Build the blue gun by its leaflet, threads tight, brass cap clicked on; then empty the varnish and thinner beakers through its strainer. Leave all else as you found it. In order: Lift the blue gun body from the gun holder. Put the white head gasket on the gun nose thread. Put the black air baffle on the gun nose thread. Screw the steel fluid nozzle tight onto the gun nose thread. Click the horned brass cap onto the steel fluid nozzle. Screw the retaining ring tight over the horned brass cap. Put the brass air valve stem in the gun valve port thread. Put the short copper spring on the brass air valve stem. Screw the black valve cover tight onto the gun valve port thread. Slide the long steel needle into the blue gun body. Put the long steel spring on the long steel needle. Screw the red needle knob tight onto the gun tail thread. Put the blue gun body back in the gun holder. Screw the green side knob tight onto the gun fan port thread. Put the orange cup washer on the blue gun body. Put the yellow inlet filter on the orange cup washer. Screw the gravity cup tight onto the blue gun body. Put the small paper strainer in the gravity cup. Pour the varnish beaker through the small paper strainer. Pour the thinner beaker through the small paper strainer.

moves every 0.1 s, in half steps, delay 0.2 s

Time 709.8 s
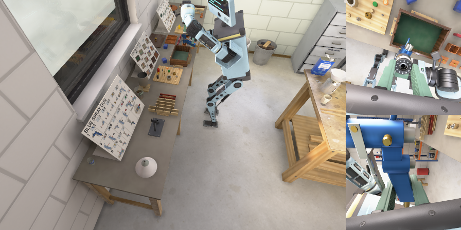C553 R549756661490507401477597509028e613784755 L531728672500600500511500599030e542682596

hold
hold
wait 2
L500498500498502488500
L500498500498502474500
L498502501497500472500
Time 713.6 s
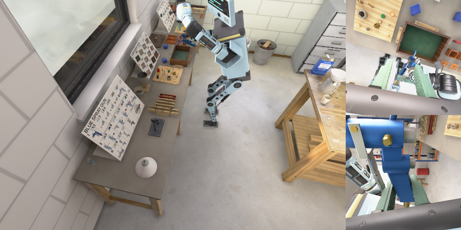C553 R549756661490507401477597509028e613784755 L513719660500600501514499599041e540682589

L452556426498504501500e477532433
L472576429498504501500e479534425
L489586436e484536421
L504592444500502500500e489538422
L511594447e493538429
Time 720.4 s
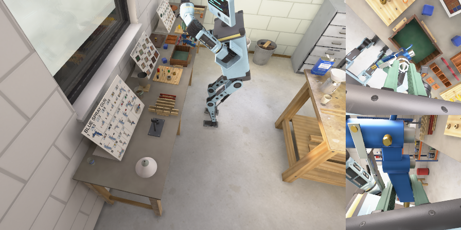C553 R549756661490507401477597509028e613784755 L528724671500600501460500592017e543681595

L515506508
hold
L503502501
hold
hold
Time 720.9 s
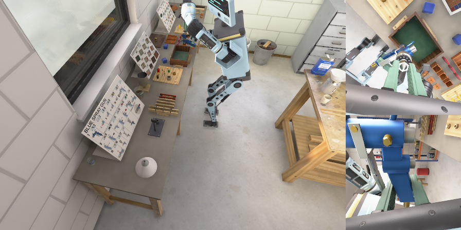C553 R549756661490507401477597509028e613784755 L531726672499600500460499592017e543680596

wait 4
L501502502
L501504502
L500506500
L502508499
L502510499
L500506500
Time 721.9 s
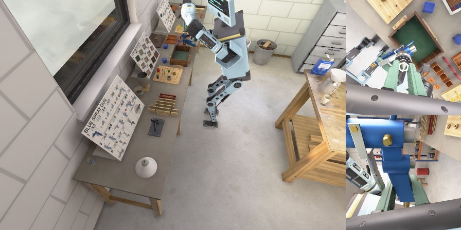C553 R549756661490506401477597509028e613784755 L531726672499600500460499592017e543681596

hold
hold
L500504500500542500500e496506497
L502504499500584500500
L502504499500600500500
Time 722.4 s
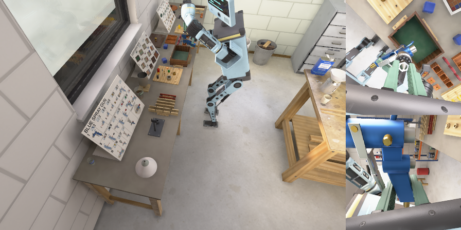C553 R549757661490507401477597509028e613784755 L531727672499600501471499596017e542682596

L500504500498602501500e489520501
L500504500498602501500
L503504501498604501500
L502504499498604501500e490520503
L502504499498602501500
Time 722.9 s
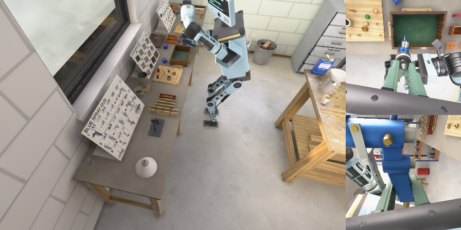C553 R549757661490506401477597508029e613784755 L531727672499600501561500580017e539687596

L502504499498602501500
L502504499498602501500e494514505
L502504499497604499500
L503502501498604501500e501500502
L503504501498604501500e502496504
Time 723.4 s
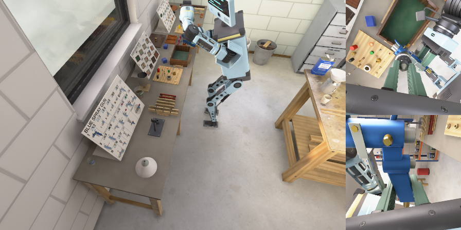C553 R549756661490506401477597508029e613784755 L531727672499600501600501497017e537691597

L503502501498604501500
L502504499498602501500e500500500
L502504499499602498500e502494499
L502502499500604500500
L503504501498604501500e501500502
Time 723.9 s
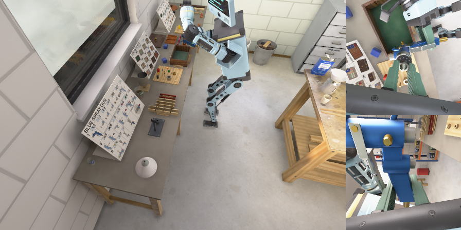C553 R549756661490506401477597509029e613784755 L531727672500600501555501417017e538691597

L503504501498602501500e503496501
L503502501498602501500
L502502499500604500500e499500498
L502502499499602498500e503492501
L502502499498602501500
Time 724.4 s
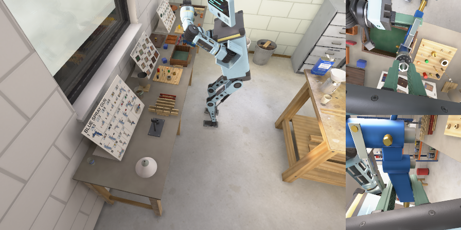C553 R549756660490507401477597509029e613784755 L531727672500600501455501411017e537691597

L502504499498604501500e496512505
L502502499498604501500
L502502499498596501500
L502502499497560499500
L502502499499522498500
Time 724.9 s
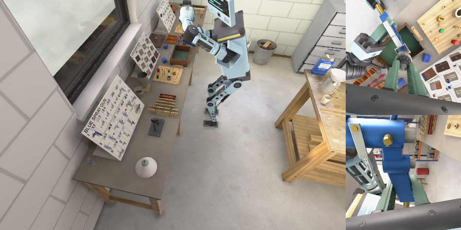C553 R549756660490507401477597509029e613784755 L531727672499600501403500474017e537694598

hold
hold
L502502499500500500512
hold
hold
